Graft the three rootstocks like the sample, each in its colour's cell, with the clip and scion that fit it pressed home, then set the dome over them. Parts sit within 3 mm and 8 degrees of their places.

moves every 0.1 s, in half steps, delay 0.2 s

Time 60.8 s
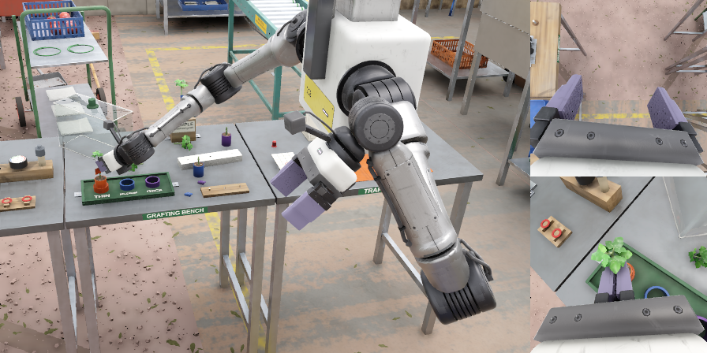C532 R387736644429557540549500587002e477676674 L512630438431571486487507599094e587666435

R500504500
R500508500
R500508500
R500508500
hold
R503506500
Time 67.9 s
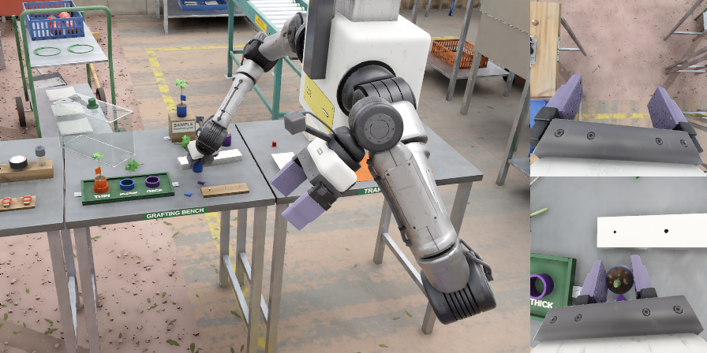C532 R453745678465578552583500556035e508661708 L512631438431571486487507599094e587666435

R408488453500464500500e465512478
R400488450500460500500
R398488448500458500500
R403490447500458500500
R403490447499460501500
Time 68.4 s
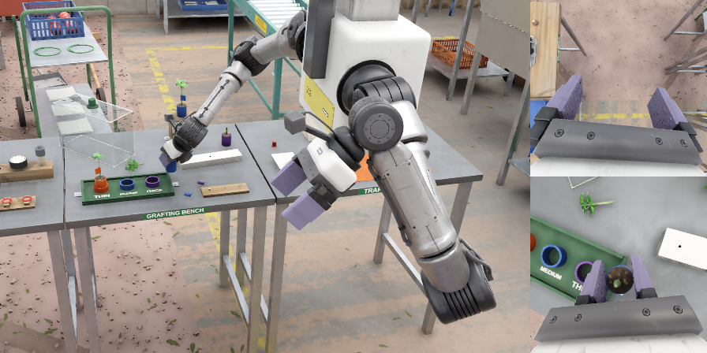C532 R430742666450578538561500579035e499664702 L512630438431571486487507599094e587666435

R404492449499460501500
R415494455500464500500
R435500466500474500500
R458508476500482500500
R473518484500486500500
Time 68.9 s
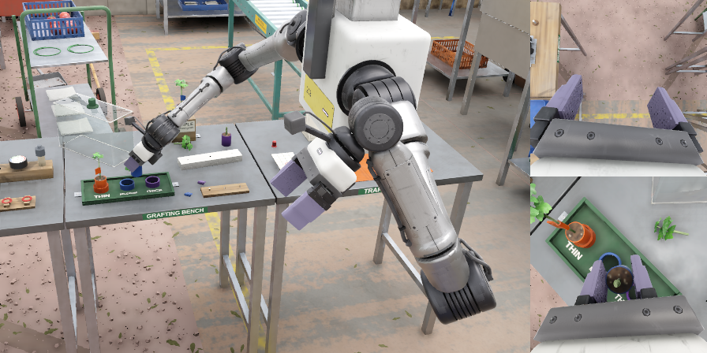C532 R406740654440578520531500595035e488668693 L512630438431571485487507599094e587666435

R484518490499492501500
R493512495
R500506500500500500500
R501504501
hold
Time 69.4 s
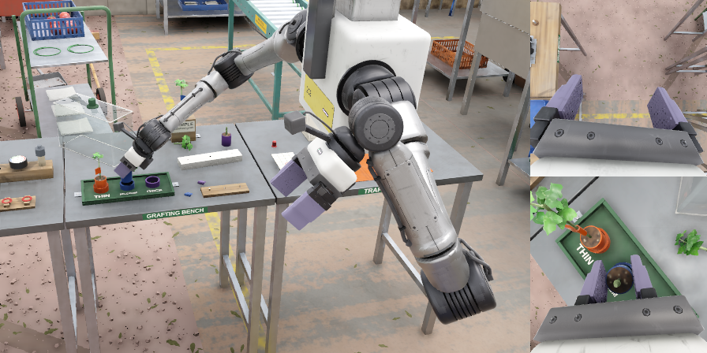C532 R402744651439578515525500597035e486670690 L512630438431571486487507599094e587666435

R500502500
hold
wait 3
R500504500
R500506500
R500508500
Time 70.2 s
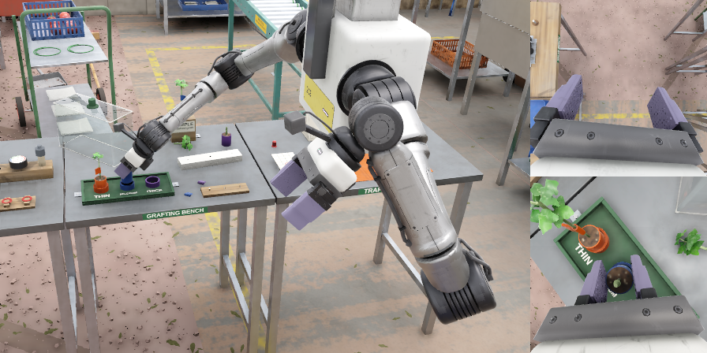C532 R402744651439578516525500597035e486670689 L512630438431571486487507599094e587666435

R500506500
R500506500
R500508500
R500510500
R500512500
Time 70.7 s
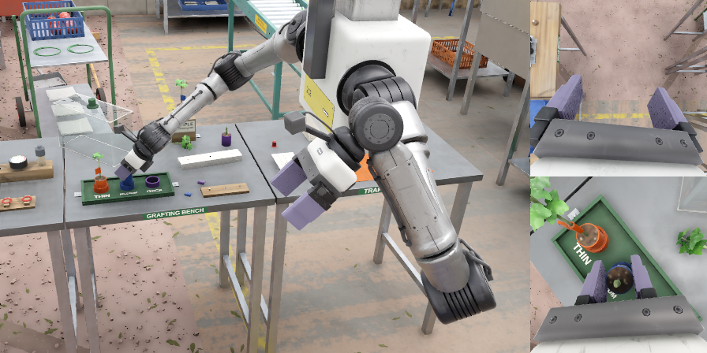C532 R402746651439578515525500597035e486671688 L512630438431571486487507599094e587666435

R500512500
R500510500
R500510500
R500510500
hold
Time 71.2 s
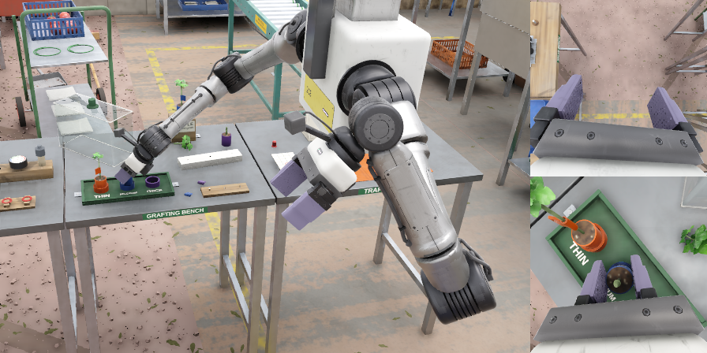C532 R402749651439578516525500597035e486673687 L512630438431571486487507599094e587666435

hold
R501502499500500500512
hold
hold
hold
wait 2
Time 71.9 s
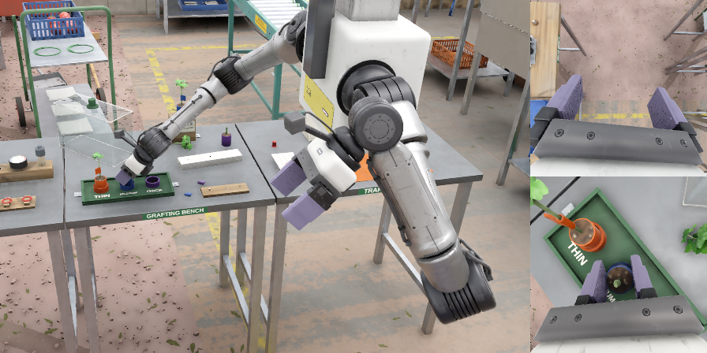C532 R402750651439578516525500597047e486673687 L512631438431571486487507599094e587666435

R501494501
R507474499
R514456498499502499500
R520452498499510496500
R526456499499524493500
